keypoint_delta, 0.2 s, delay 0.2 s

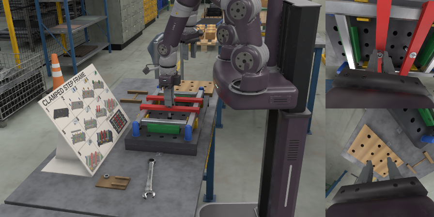R 119 464 1686, 0 100 0, -76 0 -65, 42. L 8 537 1277, 0 100 0, 33 0 94, 16. Base. Camera 643, -1 40 91, 100 3 0

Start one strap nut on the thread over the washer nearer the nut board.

R500500500501500500501500500 L500500500503499510496499490 B500500500
